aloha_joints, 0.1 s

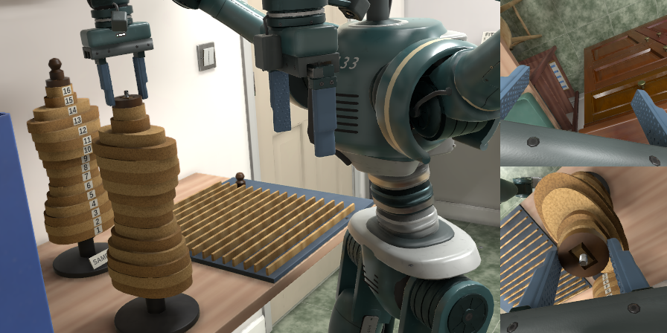R joints 132 30 -110 88 127 -95 130, 451 -141 452, -3 1 -100, 97 22 -3, 50. L joints -2 120 32 114 -50 100 -143, 316 327 468, 0 0 -100, 0 100 0, 110. Torso joints 490. Base. Camera 582 963 654, -29 -91 -31, -94 32 -8
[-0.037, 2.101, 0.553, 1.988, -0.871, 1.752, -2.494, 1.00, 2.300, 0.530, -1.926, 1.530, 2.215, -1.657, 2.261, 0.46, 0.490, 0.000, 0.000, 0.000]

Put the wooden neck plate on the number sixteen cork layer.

[-0.035, 2.101, 0.554, 1.991, -0.870, 1.752, -2.492, 1.00, 2.308, 0.529, -1.936, 1.532, 2.227, -1.660, 2.337, 0.37, 0.490, 0.000, 0.000, 0.000]
